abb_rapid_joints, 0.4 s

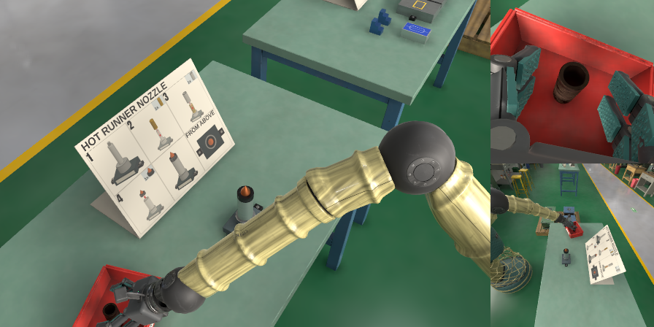R joints 134 11 24 92 -104 -19 -92, 980 -103 81, 73 7 -68, 11 -99 1, 74. Torso joints 478. Camera 591 240 1067, 18 -63 -75, -96 -27 0
MoveAbsJ [133.6,11.0,23.8,91.7,-103.6,-19.4,-92.2], vmax, fine, tool0;
g_MoveTo 74.4;
Set_torso [478.4];

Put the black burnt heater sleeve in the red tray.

MoveAbsJ [142.7,13.2,24.3,98.5,-93.5,-21.4,-100.9], vmax, fine, tool0;
